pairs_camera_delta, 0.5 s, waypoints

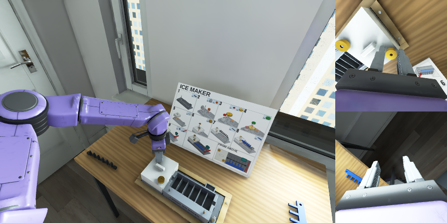R 604 337 233, 36 65 67, 32 60 -74, 56. L -37 181 668, 0 78 63, -13 -63 77, 31. Base. Camera 640, 0 -78 -63

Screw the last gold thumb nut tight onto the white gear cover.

R: position x=+0 y=+0 z=+0 | L: position x=+0 y=+0 z=+0 rotation rx=+0.0 ry=+8.8 rz=+7.1 grip=-31 | base forward=+0 left=+0 turn_left=+0.0
